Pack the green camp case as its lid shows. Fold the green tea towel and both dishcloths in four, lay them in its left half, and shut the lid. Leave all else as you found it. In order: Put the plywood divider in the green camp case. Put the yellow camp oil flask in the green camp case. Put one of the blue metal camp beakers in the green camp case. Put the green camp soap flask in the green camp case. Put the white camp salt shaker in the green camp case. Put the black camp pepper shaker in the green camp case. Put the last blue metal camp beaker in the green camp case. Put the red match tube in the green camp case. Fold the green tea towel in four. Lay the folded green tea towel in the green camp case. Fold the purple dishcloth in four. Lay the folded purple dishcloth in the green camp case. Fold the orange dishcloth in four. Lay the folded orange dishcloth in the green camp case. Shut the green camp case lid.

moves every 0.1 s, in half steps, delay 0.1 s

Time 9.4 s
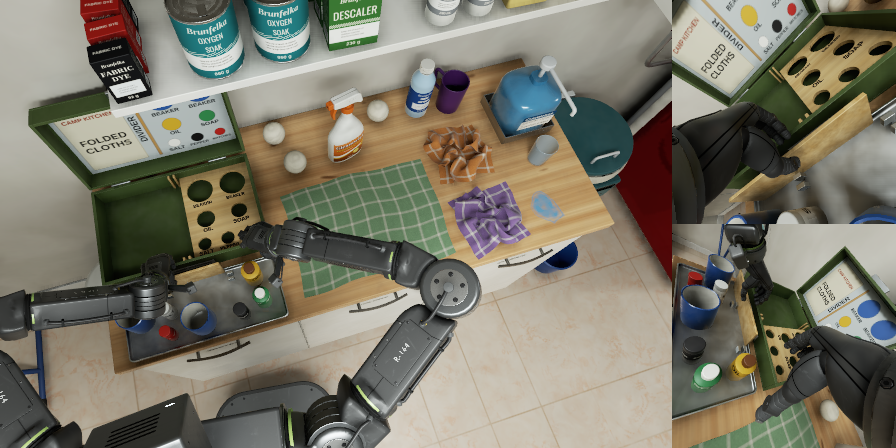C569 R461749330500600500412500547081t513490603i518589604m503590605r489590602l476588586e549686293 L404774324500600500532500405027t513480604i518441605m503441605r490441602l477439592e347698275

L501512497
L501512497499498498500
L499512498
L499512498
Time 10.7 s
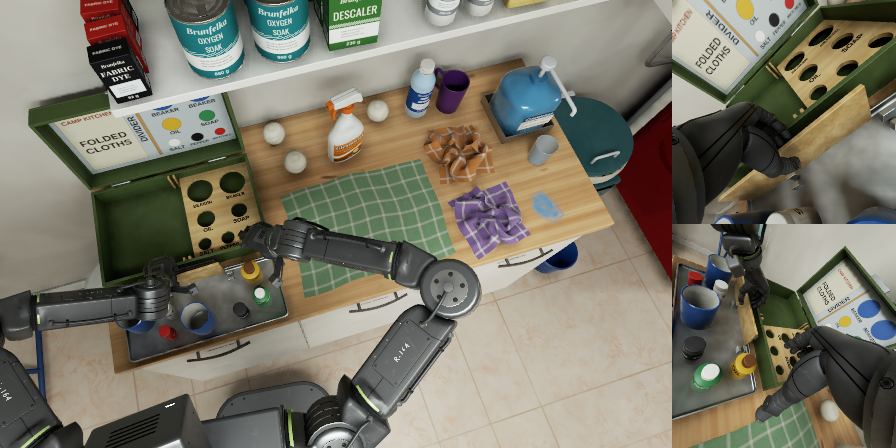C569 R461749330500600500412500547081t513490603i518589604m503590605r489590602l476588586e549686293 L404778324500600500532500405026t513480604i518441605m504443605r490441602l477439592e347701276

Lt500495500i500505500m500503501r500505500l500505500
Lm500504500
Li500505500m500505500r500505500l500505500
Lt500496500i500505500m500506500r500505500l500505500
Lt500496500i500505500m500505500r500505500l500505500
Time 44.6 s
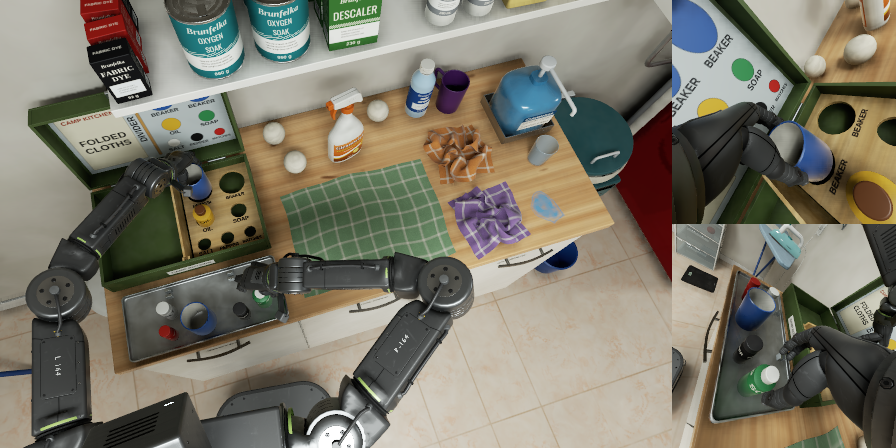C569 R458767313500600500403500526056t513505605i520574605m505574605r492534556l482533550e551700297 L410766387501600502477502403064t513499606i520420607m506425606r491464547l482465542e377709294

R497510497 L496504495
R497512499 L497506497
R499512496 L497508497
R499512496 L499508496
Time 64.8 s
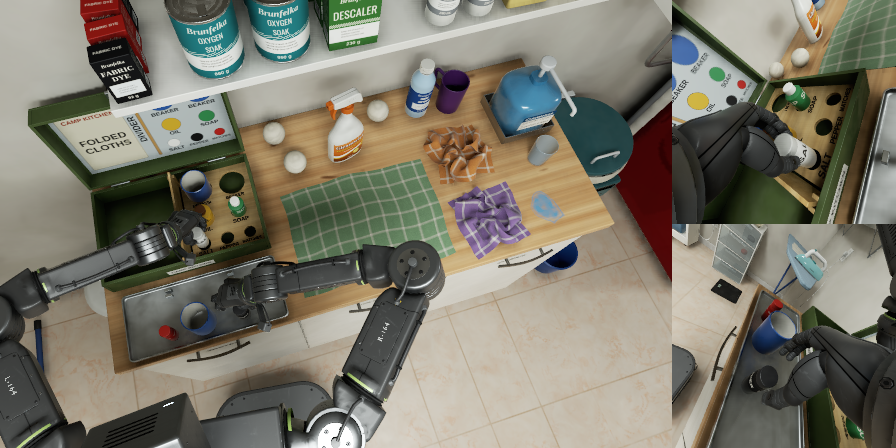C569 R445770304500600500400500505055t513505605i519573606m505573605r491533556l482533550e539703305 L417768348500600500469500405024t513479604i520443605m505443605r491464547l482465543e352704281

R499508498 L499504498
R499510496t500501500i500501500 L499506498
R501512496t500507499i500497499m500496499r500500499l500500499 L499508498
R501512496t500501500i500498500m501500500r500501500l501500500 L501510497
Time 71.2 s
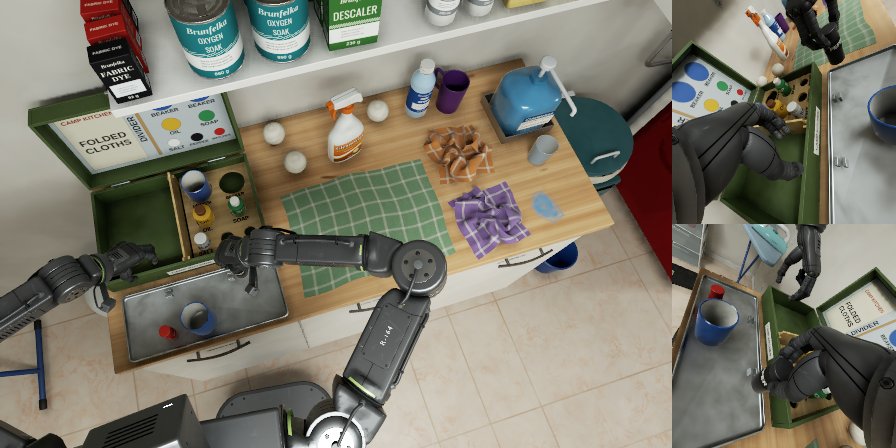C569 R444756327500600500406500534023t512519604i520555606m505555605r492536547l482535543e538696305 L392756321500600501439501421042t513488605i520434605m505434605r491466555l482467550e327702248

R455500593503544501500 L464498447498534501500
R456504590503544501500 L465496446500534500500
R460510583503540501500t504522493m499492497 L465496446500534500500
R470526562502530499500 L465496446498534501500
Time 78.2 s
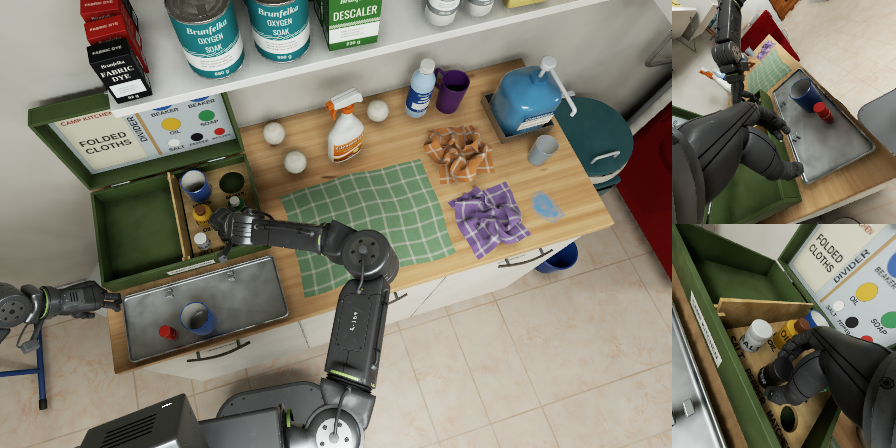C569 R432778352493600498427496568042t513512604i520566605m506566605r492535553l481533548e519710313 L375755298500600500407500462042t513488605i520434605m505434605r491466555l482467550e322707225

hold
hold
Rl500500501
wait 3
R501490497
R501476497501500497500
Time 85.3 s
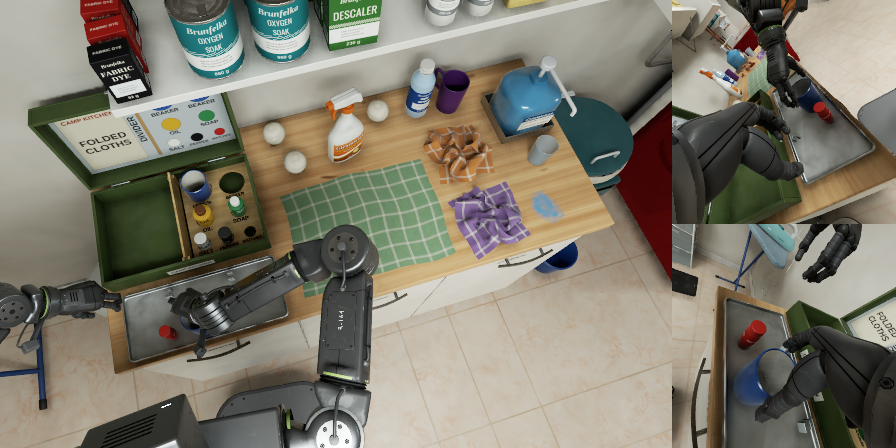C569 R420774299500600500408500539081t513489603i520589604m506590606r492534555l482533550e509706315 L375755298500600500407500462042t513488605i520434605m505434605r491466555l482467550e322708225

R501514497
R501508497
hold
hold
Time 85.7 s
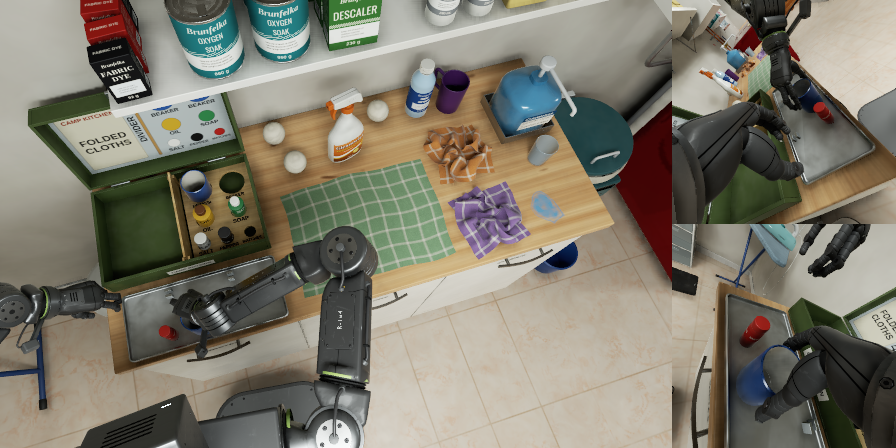C569 R420776299500600500408500539081t513489603i520589604m506590606r492534555l482533550e509709315 L375755298500600500407500462042t513488605i520434605m505434605r491466555l482467550e322708225

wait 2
Rt500510502i500492501m500495500
hold
Ri500493501
Rt500505500i500495500m500496500
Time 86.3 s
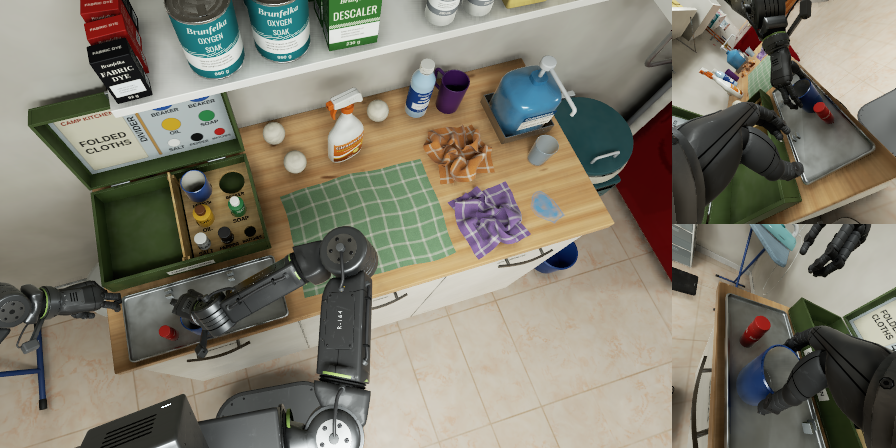C569 R420777299500600500408500539074t513497605i520581605m506586606r492534555l482533550e509709315 L375755298500600500407500462042t513488605i520434605m505434605r491466555l482467550e322708225

Ri500495500m500496500
Rt500503500m500496500
Rt500504500i500496500m500496500
Rt500499500i500501500m500496500
Rt500499500m500495500
Rm500495500
Rm500495500
Rt500501500m500500499
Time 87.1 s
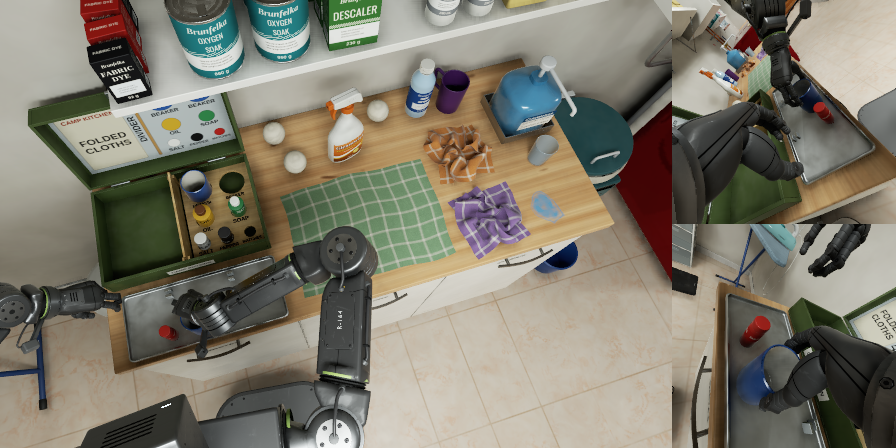C569 R420777299500600500408500539065t513499605i520578605m506576606r492534555l482533550e509709315 L375755298500600500407500462042t513488605i520434605m505434605r491466555l482467550e322708225

Rt500510501i500495501m500497500r500500499l500500499
Rt501520500i499491500m500492499r500500498l501500498
Rt501526499i499488500m500488499r500500497
Rm500487498l501500498
Rt501524498i499487500m500486498r500500498l500500498
Rr500500498l500500498
Rr500500498l500500498
hold
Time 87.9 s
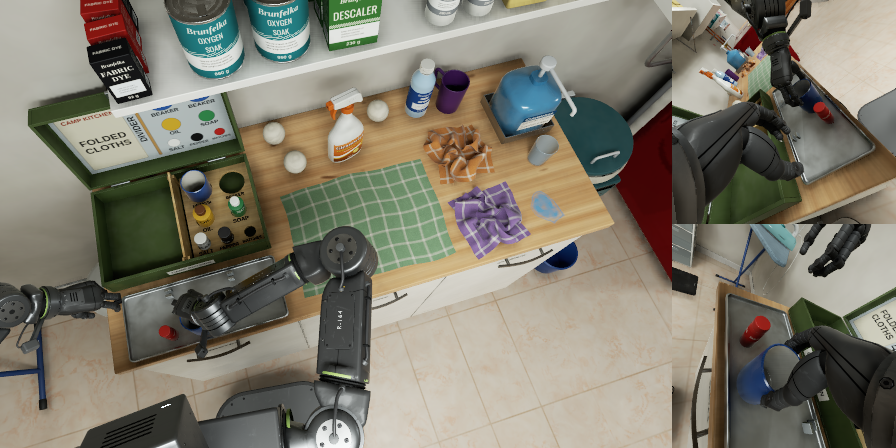C569 R420777299500600500408500539060t513503605i520576606m505576605r492533551l482533546e509709315 L375755298500600500407500462042t513488605i520434605m505434605r491466555l482467550e322708225

Rr500500498l500501498
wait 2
R504476499r499501498l500501499 L505500496
R504450499 L507500496
R505420503 L509500495500502500500
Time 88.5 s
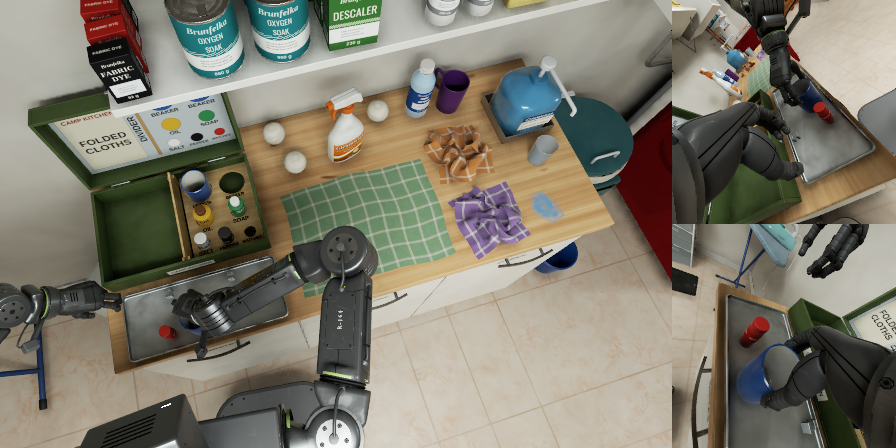C569 R420775299500600500408500539060t513503605i520576606m505575605r492534548l482534544e509708315 L375756298500600500407500462042t513488605i520434605m505434605r491466555l482467550e322708225

R509404508 L511502494
R516404529500504500500e529426486 L513502496500504500500
R525412551500508500500 L513502496
R531422570500512500500 L513502496
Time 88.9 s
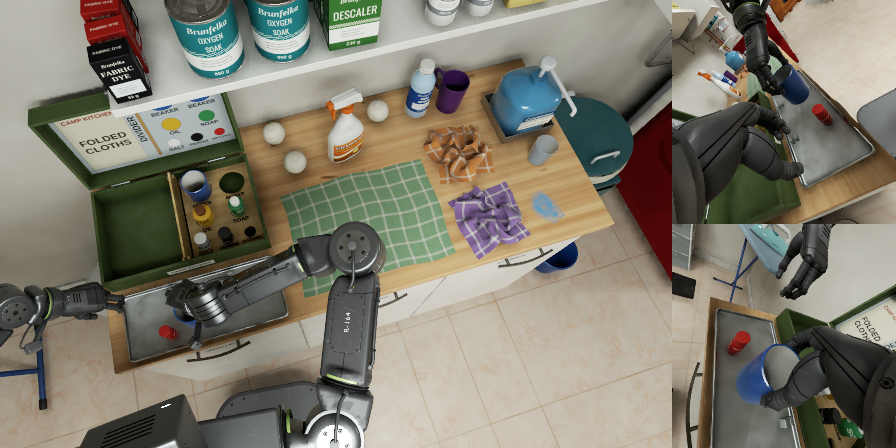C569 R421759302500600500408500540060t513503605i520576606m505575605r491534548l482534544e513698314 L377756298500600500407500464042t513488605i520434605m505434605r491466555l482467550e322708225

R534432579500514500500 L513504496500502500500
R532450591500518500500 L513502494
R528468598500520500500 L511502494500504500500
R524484604500522500500e513498496 L511502494
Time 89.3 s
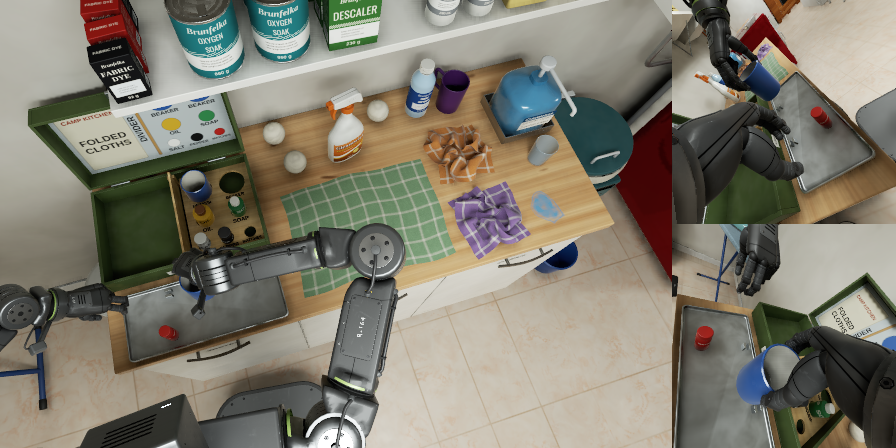C569 R427748317500600500412500548060t513503605i520576606m505575605r491534548l482534544e521690310 L379757297500600500406500465042t513488605i520434605m505434605r491466555l482467550e322707226

R523492608502522499500 L511502496
R523494608502524499500 L511502496500502500500
R523496608502524499500 L513502494
R520496607502524499500t500524498r500501499l500501499 L515504493
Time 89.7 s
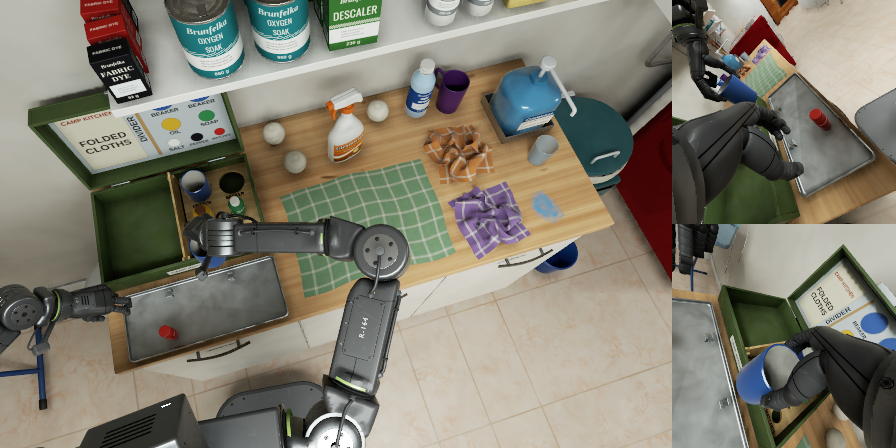C569 R430747336500600499420500560060t513503605i520576606m505575605r491534548l482534544e523690310 L380757297500600500406500466042t513488605i520434605m505434605r491466555l482467550e322707227

R520496607502522499500e481508506 L516504492500502500500
R520496607502522499500 L525506492
R521496609503524501500 L534508489500502500500
R517498608503524501500 L542510486
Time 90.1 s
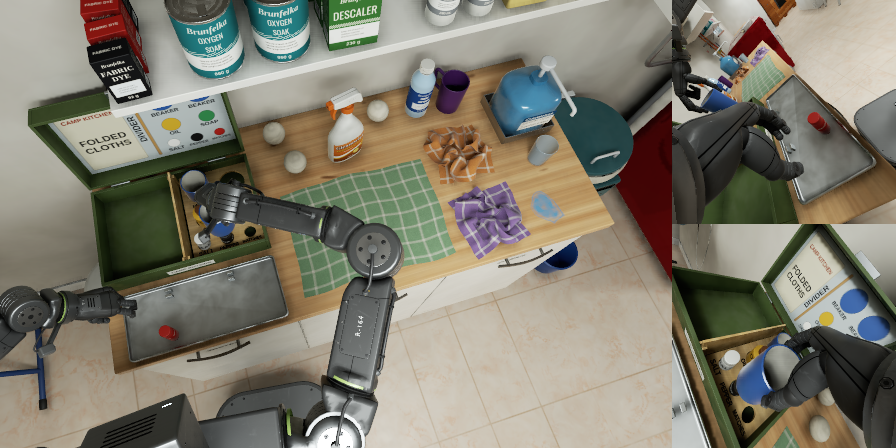C569 R433746356500600499429501570060t512503605i520576606m505575605r492535547l482535543e520692311 L383759296500600500405500467042t513488605i520434605m505434605r491466555l482467550e322708228

R512500608502524499500 L544512486500502500500
R501504607502524499500e431518514 L544510486502502499500
R491506606502524499500 L542510486502504499500
R482510607503524501500 L542510486
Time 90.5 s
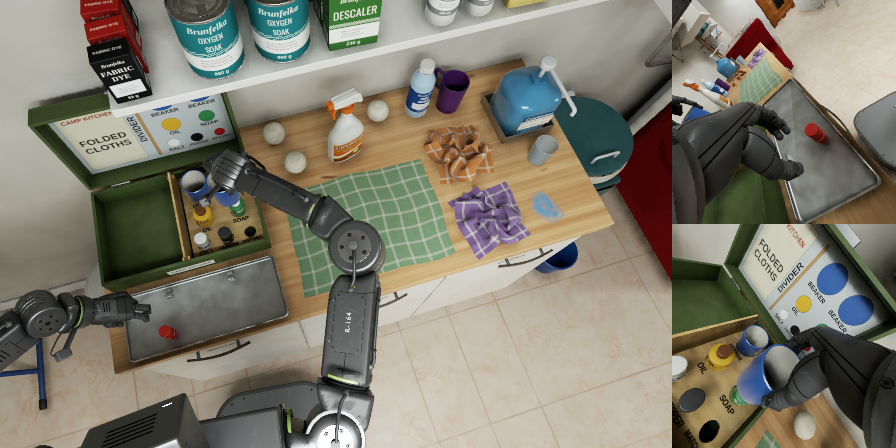C569 R435746375500600499440501580060t512503605i520576606m505575605r492535547l482535543e512696313 L391761294500600500405500469042t513488605i520434605m505434605r491466555l482467550e322708231

R481516601502524499500 L542512486500502500500
R484532575502518499500 L544514486
R491550543 L542516486500502500500
R497560518 L538520488
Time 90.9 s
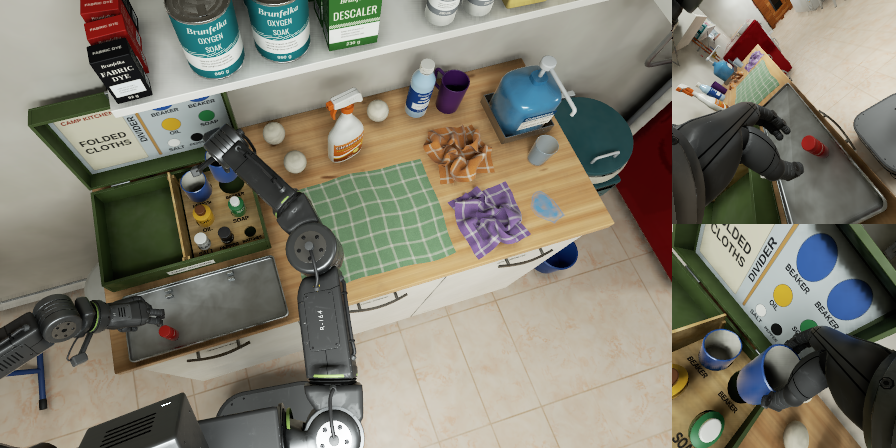C569 R432750392500600499450501587060t512503605i520576606m505575605r492535547l482535543e494702314 L397763292500600500405500470042t513488605i520434605m505434605r491466555l482467550e323708235

R501562504503502501500 L530524490
R502558499 L519528494
R501550496 L509528495
R501540496t502524498r500501500 L503524497e503502510
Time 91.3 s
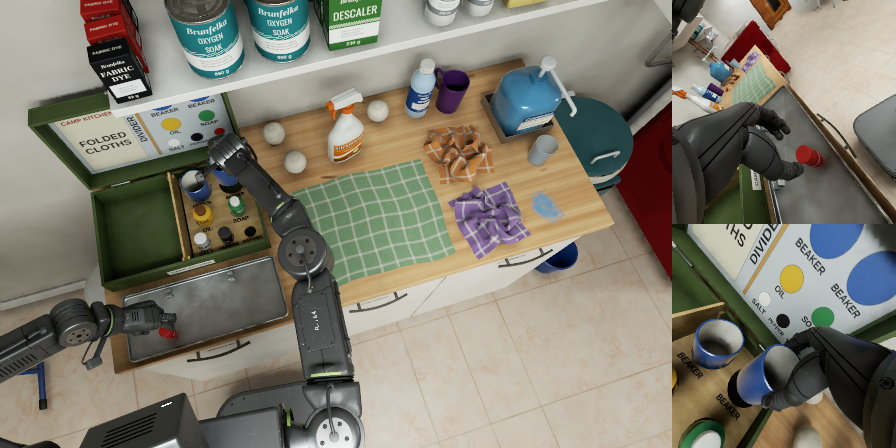C569 R431761394500600499451500587060t512503605i520576606m505575605r492535547l482535543e489709314 L402768291500600500404500471042t513488605i520434605m505434605r491466555l482467550e324709239

R503528495 L501518497
R503514495
hold
hold
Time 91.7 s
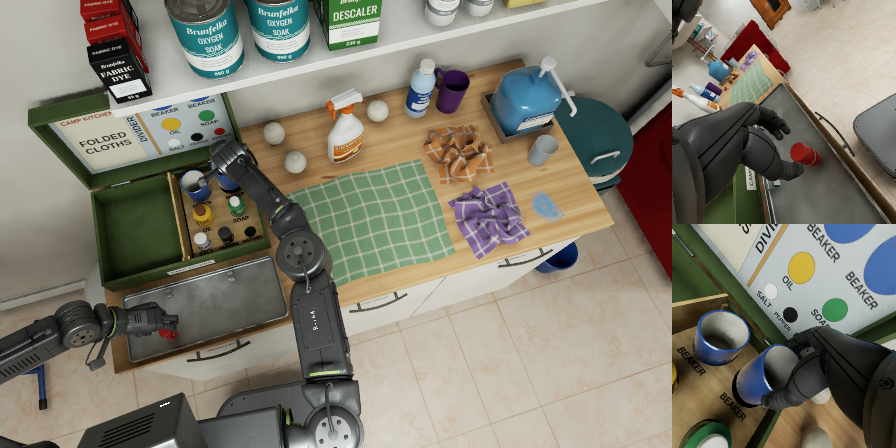C569 R431766394500600500451500587060t513503605i520576606m505575605r492536547l482535543e488712314 L402771291500600500404500471042t513488605i520434605m505434605r491466555l482467550e324709240

hold
hold
hold
R504498494
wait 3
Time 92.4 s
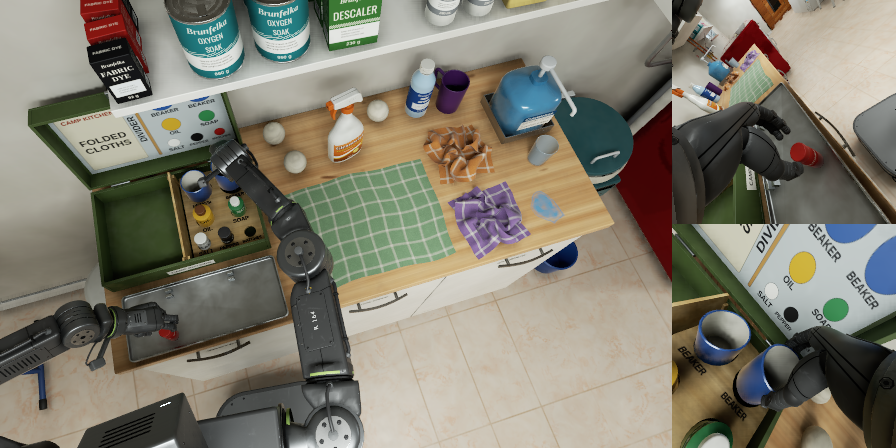C569 R431766393500600500451500587060t513503605i520576606m505575605r492536547l482535543e489712314 L402771291500600500404500471042t513488605i520434605m505434605r491466555l482467550e324709240

hold
L502502499
R503500495 L504504499
R503504495 L504508499
R504506494 L503510497
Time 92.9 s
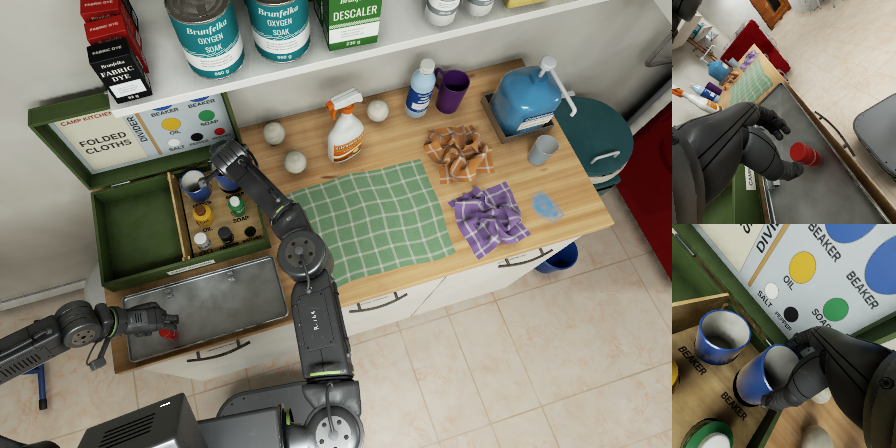C569 R431766393500600500451500587060t513503605i520576606m505575605r492536547l482535543e489712314 L402771291500600500404500471042t513488605i520434605m505434605r491466555l482467550e324709240

R505508496 L501512497
R503508497 L501512497
R503510497 L502512499
R503510495 L504512499
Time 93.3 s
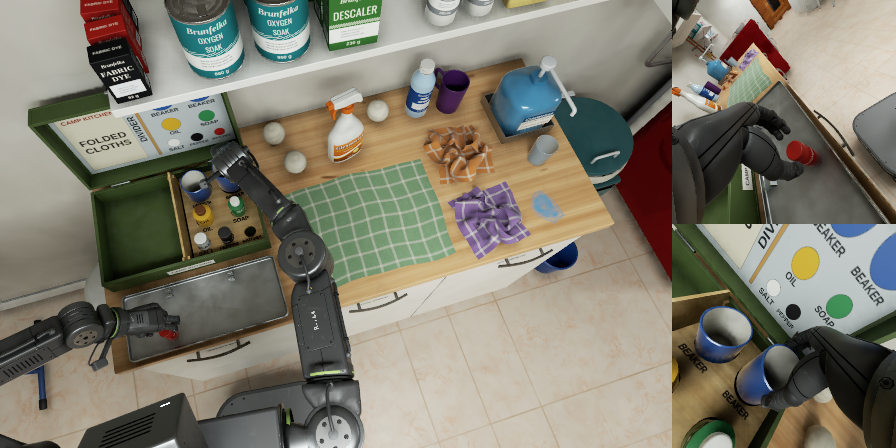C569 R431768393500600500451500587060t513503605i520576606m505575605r492536547l482535543e489713314 L402774291500600500404500471042t513488605i520434605m505434605r491466555l482467550e324710240

R503510495 L504512499
R503510495 L503512497
R503512497 L503512497
R503512497 L501510497
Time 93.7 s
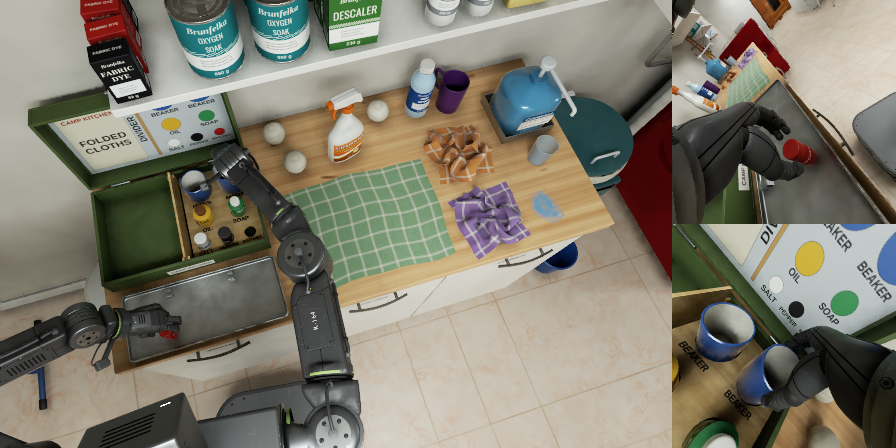C569 R431770393500600500451500587060t513503605i520576606m505575605r492536547l482535543e488714314 L402776291500600500404500471042t513488605i520434605m505434605r491466555l482467550e324711241

R503512497 L502510499
R505510496 L504510499
R505510496 L504512499
R504510494 L503510497
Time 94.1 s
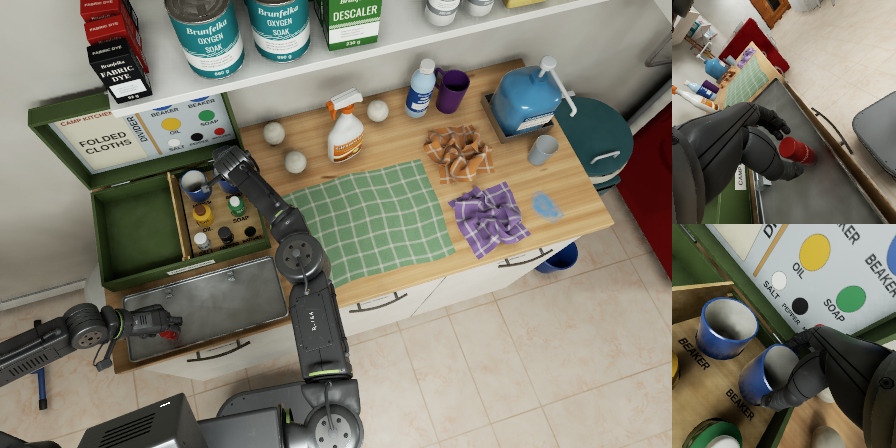C569 R431773393500600500451500587060t513503605i520576606m505575605r492536547l482535543e487716314 L402778291500600500404500471042t513488605i520434605m505434605r491466555l482467550e325712241

R503510495 L501508497
R503510495
R503510495
R503510495 L504500499
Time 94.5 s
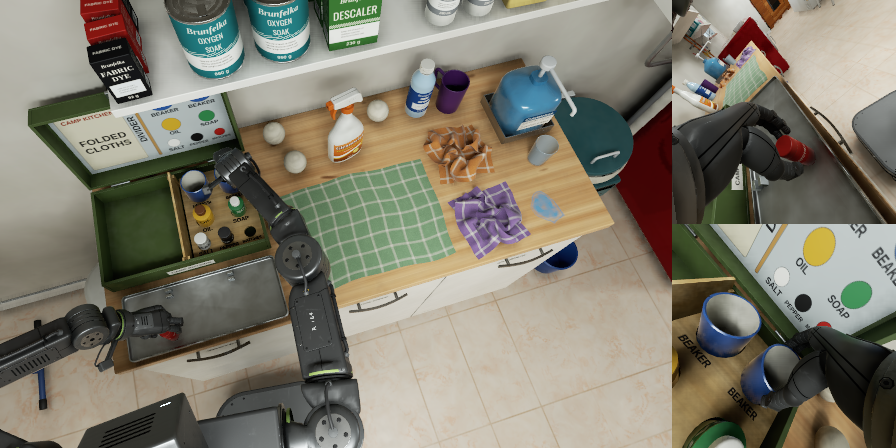C569 R431775393500600500451500587060t513503605i520576606m505575605r492536547l482535543e487717313 L402780291500600500404500471042t513488605i520434605m505434605r491466555l482467550e325712242

R503506497
R503504497
R503498497
hold
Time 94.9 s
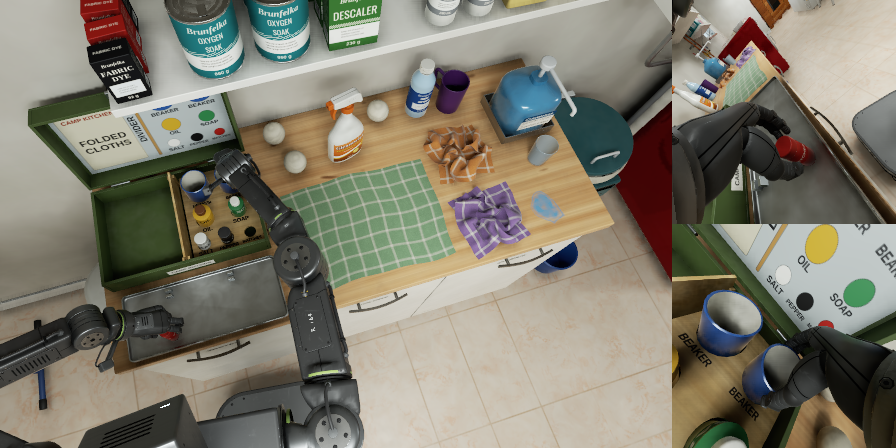C569 R431776393499600500451500587060t513503605i520576606m506575605r492536547l482535543e486718313 L402780291500600500404500471042t513488605i520434605m505434605r491466555l482467550e325712242

L502498499
hold
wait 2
Rt501514500i499493500m500492500 Lt500495500i500505500m500505500
Rt500502500i500499500m500499500
